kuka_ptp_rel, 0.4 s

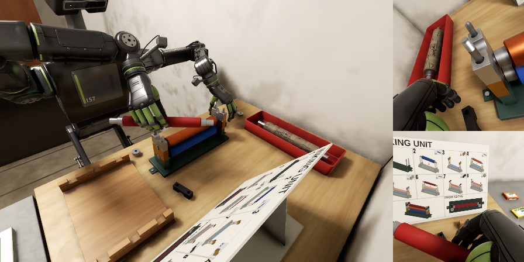R joints 126 10 -100 104 -100 87 -40, 469 48 1016, 27 34 -90, 79 -61 1, 23, tips 16 28 124, 21 67 125, 4 67 125, -13 65 122, -28 66 109. L joints 127 89 -123 129 61 -75 63, 403 385 866, -1 0 -100, -94 -34 1, 75, tips 15 -2 125, 21 -91 125, 4 -91 126, -13 -92 122, -27 -90 109. Torso joints 284. Base. Camera 867 -193 1321, -59 55 -60, 67 75 3

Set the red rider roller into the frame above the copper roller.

R: PTP_REL {A1 -1.77, A2 -7.62, A3 4.18, A4 -8.54, A5 -0.65, A6 -6.39, A7 -12.19}
R: GRIP(8.6)
L: PTP_REL {A1 0.01, A2 -0.04, A3 0.01, A4 0.04, A5 0.00, A6 -0.04, A7 0.06}
L: GRIP(74.7)
